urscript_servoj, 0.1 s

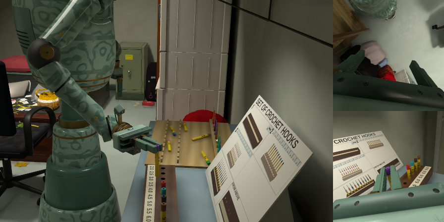R joints -52 3 19 92 -69 -79 -15, -27 -571 150, 12 -99 1, -99 -12 0, 11. L joints -6 3 -8 109 46 -125 53, 300 211 83, 0 0 -100, 0 100 0, 110. Torso joints 501. Base. Camera -597 -1326 566, 59 74 -31, 78 -62 2
servoj([-0.9104, 0.0564, 0.3330, 1.6139, -1.2114, -1.3802, -0.2620]) # right
rq_move(230) # right
servoj([-0.1132, 0.0554, -0.1450, 1.8969, 0.7968, -2.1774, 0.9204]) # left
rq_move(0) # left
set_torso([0.501])
set_base([0.000, 0.000, 0.0000])

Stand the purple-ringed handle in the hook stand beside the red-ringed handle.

servoj([-0.9182, 0.1035, 0.3444, 1.5707, -1.1833, -1.3681, -0.2287]) # right
rq_move(255) # right
servoj([-0.1134, 0.0561, -0.1467, 1.8951, 0.7948, -2.1741, 0.9201]) # left
set_base([0.000, 0.000, 0.0001])
